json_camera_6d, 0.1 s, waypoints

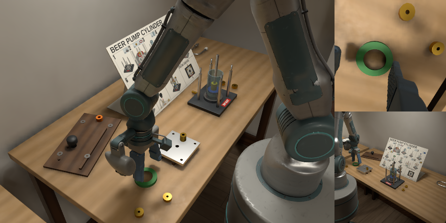R -78 180 823, -6 84 54, -51 44 -74, 75. Base. Camera 695, 0 -78 -62
{"arm": {"position": [-0.078, 0.180, 0.823], "rotation": [0.858, 0.316, -0.405, -0.511, 0.440, -0.738], "gripper": 0.075}, "base": [0.000, 0.000, 0.000]}

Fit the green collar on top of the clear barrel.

{"arm": {"position": [-0.083, 0.188, 0.822], "rotation": [0.858, 0.317, -0.405, -0.511, 0.431, -0.744], "gripper": 0.075}, "base": [0.000, 0.001, 0.000]}
